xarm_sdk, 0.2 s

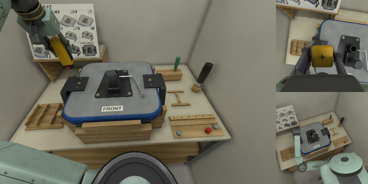R 694 270 1112, 41 4 -91, 13 -99 1, 41. Base. Head -4 47. Camera 236 -5 1328, 68 -5 -73, -7 -100 0
arm.set_servo_cartesian([693.8, 270.2, 1111.5, 179.5, -24.1, 7.5])
arm.set_gripper_position(292)
base.move(0.0, 0.0, 0.0)
head.move(-4.0, 47.0)

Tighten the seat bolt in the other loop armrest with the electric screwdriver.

arm.set_servo_cartesian([693.4, 256.9, 1133.7, 179.7, -24.2, 7.4])
arm.set_gripper_position(225)
base.move(-0.1, 0.0, 0.0)
